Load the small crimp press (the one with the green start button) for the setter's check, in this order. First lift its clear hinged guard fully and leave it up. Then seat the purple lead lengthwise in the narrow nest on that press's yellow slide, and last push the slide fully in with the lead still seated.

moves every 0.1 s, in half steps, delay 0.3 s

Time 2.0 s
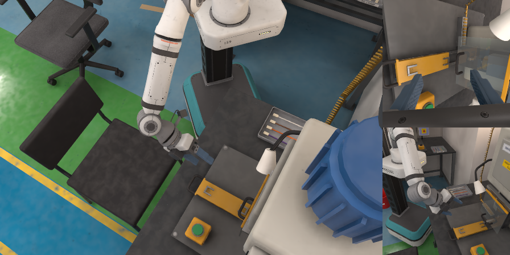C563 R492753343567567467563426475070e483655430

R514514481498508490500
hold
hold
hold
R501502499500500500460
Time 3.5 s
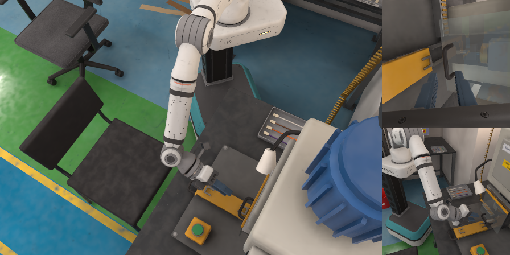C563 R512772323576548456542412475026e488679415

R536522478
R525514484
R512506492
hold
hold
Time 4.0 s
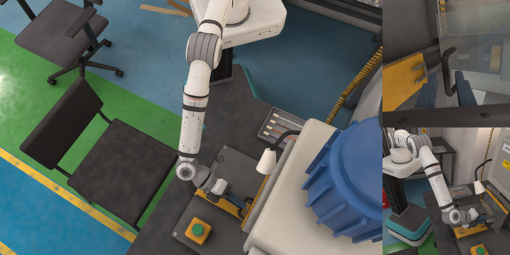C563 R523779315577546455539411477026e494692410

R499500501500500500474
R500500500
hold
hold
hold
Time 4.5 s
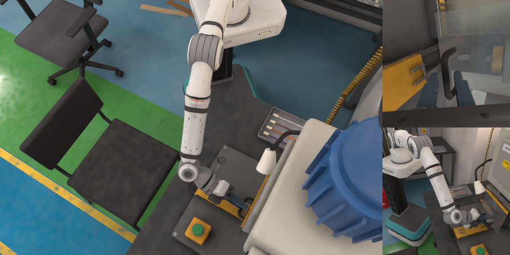C563 R524780314577546455539411477018e495693409

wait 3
R492498506503500503500
R480494514505500507500
R460486524508500509500
R448478531509502514500
R438464536511502518500
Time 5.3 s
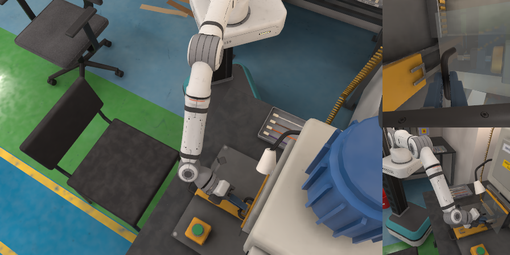C563 R523780314577546455540411477010e495693410

R434452538512502519500
R437440538512502519500
R443432535512502519500
R451424528511502521500
R459416525511502521500
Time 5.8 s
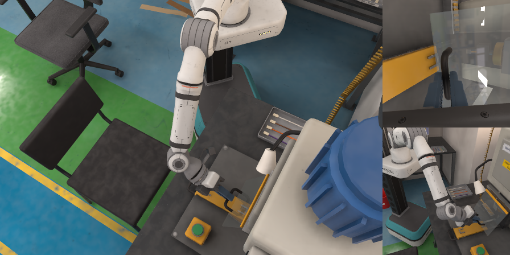C563 R511773322569561460553420470010e491679414

R470410519511502521500
R478408513512500519500
R489410506512500519500
R499412501510500519500
R505422497508500515500
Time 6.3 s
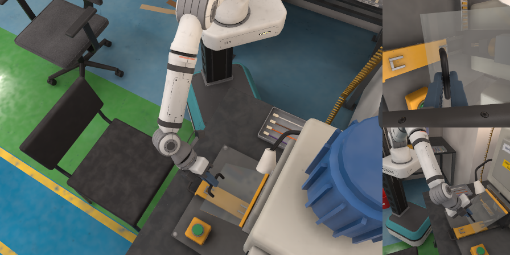C563 R498755329555577468567437461010e491660423

R511434494505500512500
R512448492505500510500
R514454491503500508500
R514462491503500505500
R514470491502498504500
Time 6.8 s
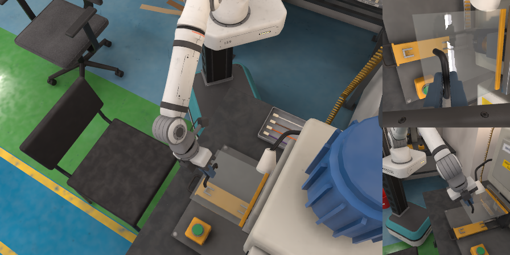C563 R497735330540588477576453455010e496651427

R511482494500498503500
R508490494
hold
hold
R505496497497500497514
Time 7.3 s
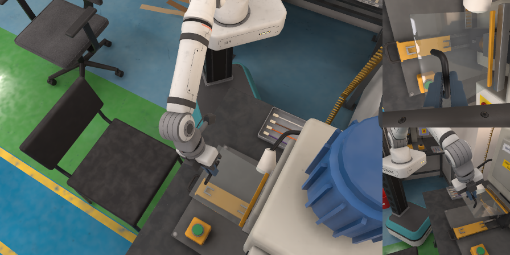C563 R498728329534592480579461453010e499650428

R503496497
R501498499
R500498500
R496488502501504499500
R492474506504510496500
R486460519508518494500
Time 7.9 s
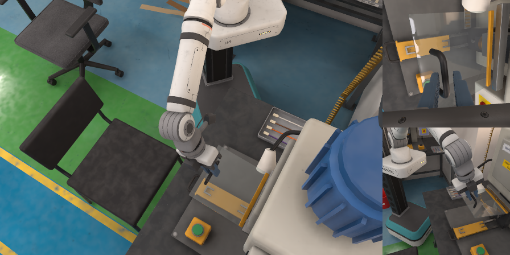C563 R499728329535592480579460454024e499649428

R481456537511524491500
R482476562513530488500
R488504586515534486500
R494520597515534486500
R499522598515534486500
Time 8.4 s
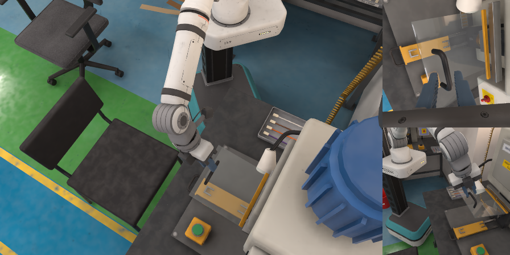C563 R496721333536591480571459443023e498645431

R510528592516534488500
R521534582516536488508
R535540572516534488500
R546546562516534488500
R560552553516534488500
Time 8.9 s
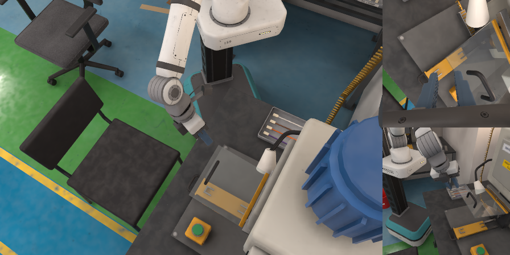C563 R495725355541589479546460420023e498632446

R569556545515536486500
R579560541515534486500
R584562537513534488500
R589564536515534489500
R587564534516536488500
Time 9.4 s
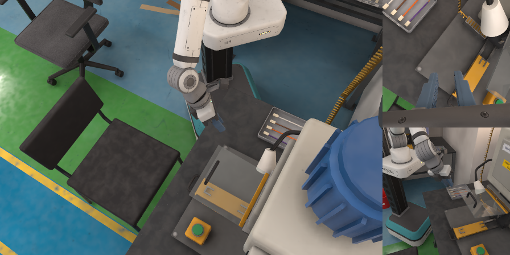C563 R508737370545587478514469406023e502627451

R587562534515536486500
R587564534515534486500
R587562534515534486500
R584562535513534488500
R578558532513532488500
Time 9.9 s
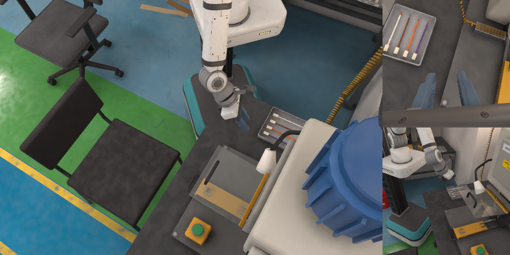C563 R530754379547584474481481404031e510629447

R571552528512528489500
R554540521509522492500
R536526513505516494500
R517512507
hold
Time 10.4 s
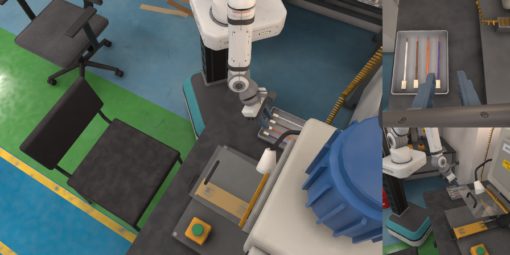C563 R551769387549583471454496412031e521635439

hold
hold
hold
R501512499500500500484
R503526497
R505550497
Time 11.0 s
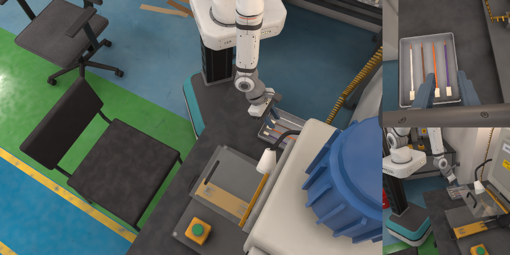C563 R556773389549582470447500415031e524637437

R508566497
R510580498
R508584497500498500500
R505576497
R503562500
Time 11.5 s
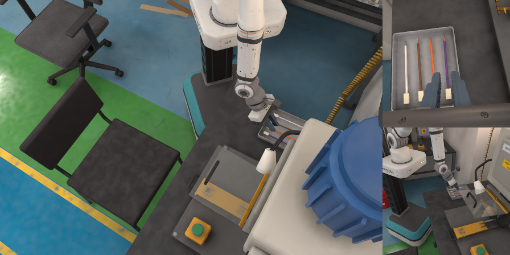C563 R557784388549582470447500415015e526644430

R501544501
R500530500
R499514499
R499504501
hold
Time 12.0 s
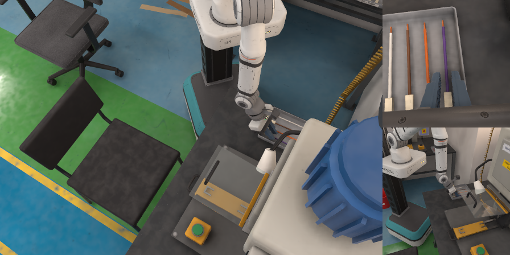C563 R558800388549582470448500414015e528660419

hold
R500500500500500500484
hold
hold
R500498500
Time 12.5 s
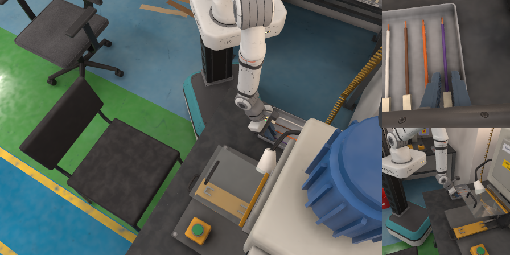C563 R558801388549582470448500414015e528661418

R500496500
R500484500
R500468500
R496440499
R488422495
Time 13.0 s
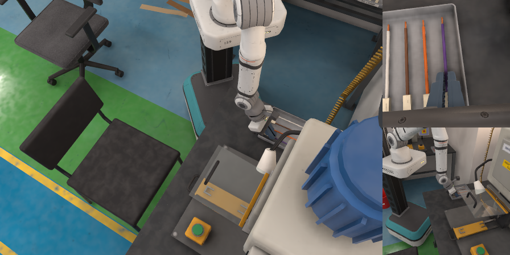C563 R558801388549582470448500414004e528661418

R459426483
R427448470
R404474460
R395490458
R394498457
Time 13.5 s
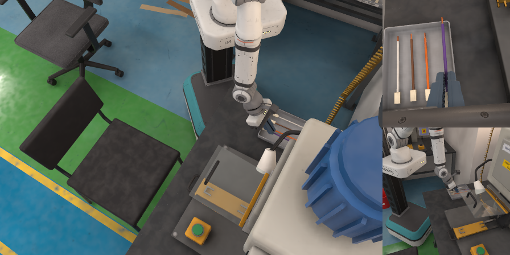C563 R553785386549582470448500414004e524649426

R391498457500500500500
R393498458
R394498457
R394498457500498500500
R394498454
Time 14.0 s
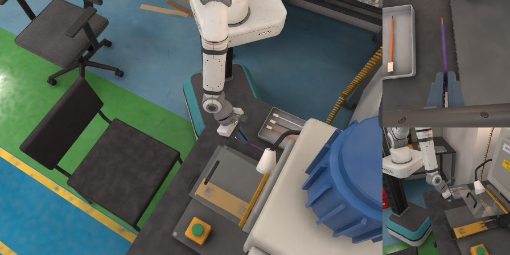C563 R526783375549582470448500414004e505649427

R399500448
R407504439
R423508421
R441512407
R459514402
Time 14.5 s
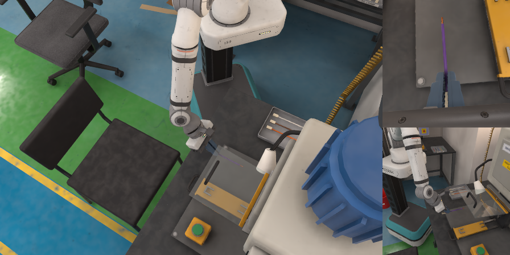C563 R499783363550582471449501414004e489655427

R473514410
R484510430
R490506454
R494502476
hold
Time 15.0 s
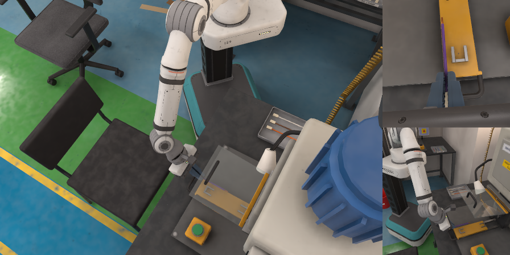C563 R486786341549582472449501414004e483671420

hold
R500498500
R501498499
R512498492
R526500486500498500500
R542502476
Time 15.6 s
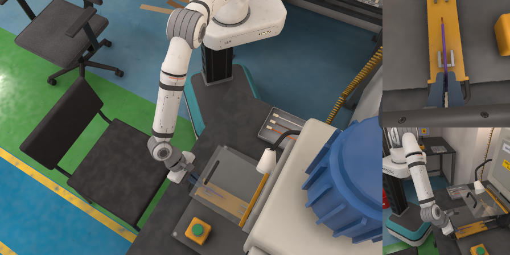C563 R485786337549582471449500414004e483677418

R552504471
R551506470
R545506473
R533504481
R522504487
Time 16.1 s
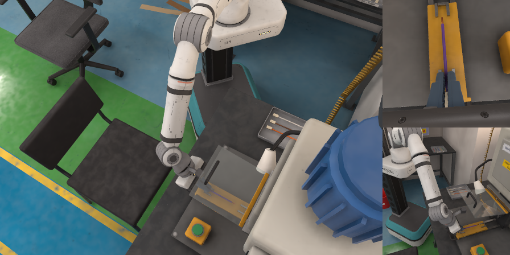C563 R494787331550582472450500413004e487678416

R511510494
R505514497
R504514498
R501512499
R500508500
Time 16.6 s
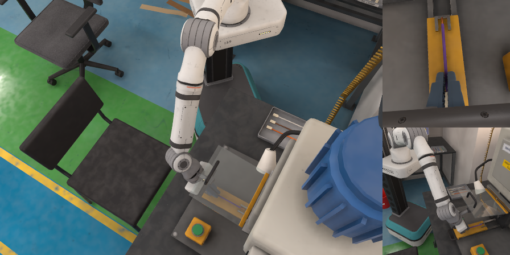C563 R501789328550582472450500414004e491681413

R499504501
hold
hold
R501502501500500500510
hold
hold
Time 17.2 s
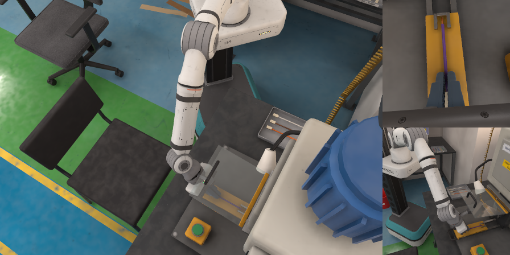C563 R501791327550582471450500414004e491683413

hold
R500490500
R497476500
R481468510
R455474527
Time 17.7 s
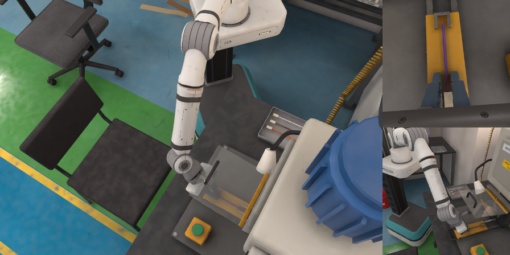C563 R501791328549582471450500414014e492683413

R430488540500500500486
R415496548
R411502552
R411506552
R422516546
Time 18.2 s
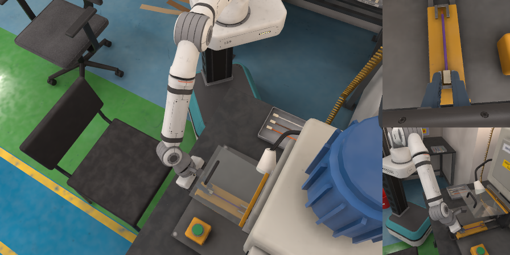C563 R491786333549582471450500414010e487678416

R441532533
R467542519
R488544508
R497530500
R501516501
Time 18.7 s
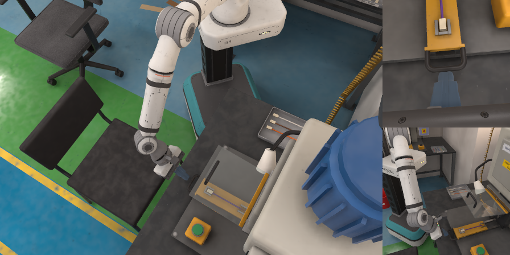C563 R472791344550582471450500414000e475678421

hold
hold
hold
R508500494
R521500489
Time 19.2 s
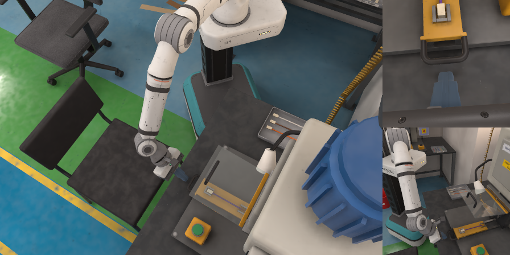C563 R472796345549582471450500413000e473683420

R532500483
R538500478
R549500472
R559500467
R564498464
R563498465
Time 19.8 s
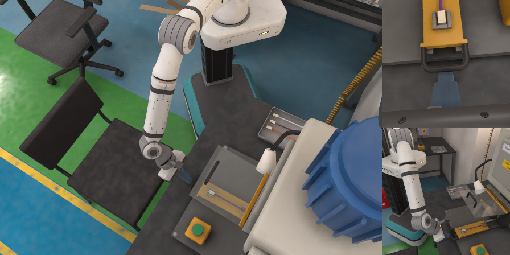C563 R477796341549582471450500414000e477683418

R553500470
R542500476
R532500483
R525498487
R514498494
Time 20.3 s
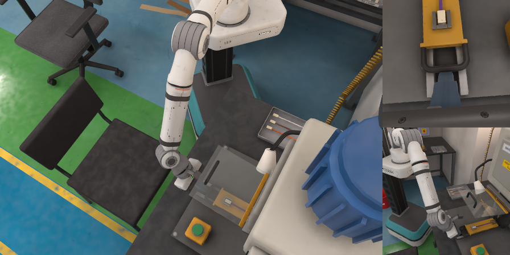C563 R492796333549582471450500414000e486685414

hold
hold
R496496502
R485492508
R464488522
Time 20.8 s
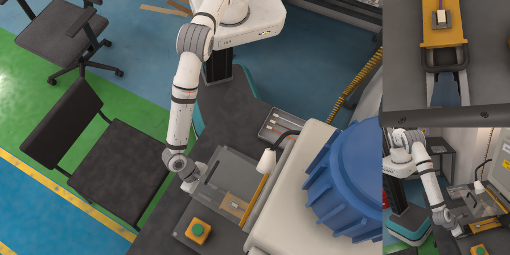C563 R496796330549582471450500414000e488686413

R447482533
R433470539
R429456541500500500540
R430442540500500500540
R436438539500500500540
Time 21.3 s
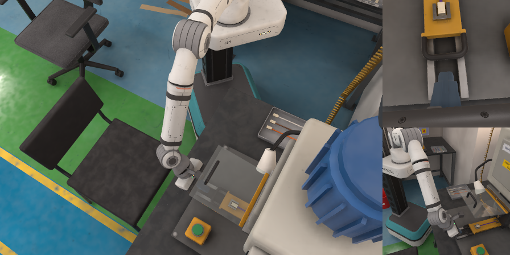C563 R490794334549582471450500414000e485683415

R444442533500500500540
R451450528501500499540
R463464521501500499540
R475476513500500500540
R491488508501500501538
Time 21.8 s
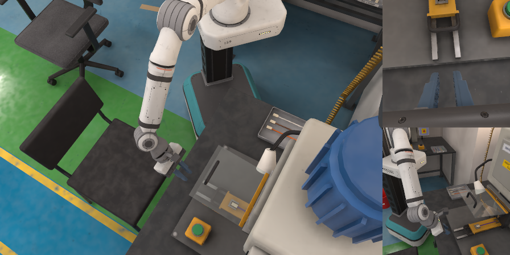C563 R473781344549582471449499414024e476671423

hold
R500498500500500500500
hold
hold
hold
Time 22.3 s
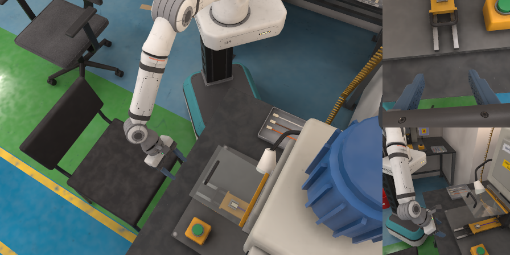C563 R468775347549582471449500414069e474668426

hold
hold
hold
hold
hold
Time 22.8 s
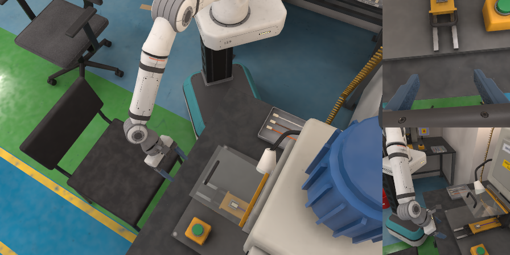C563 R468775347549582471449500414080e474668426

hold
hold
hold
hold
hold
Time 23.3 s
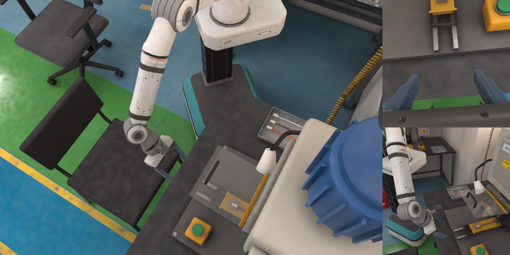C563 R468775347549582471449500414080e474668426

done
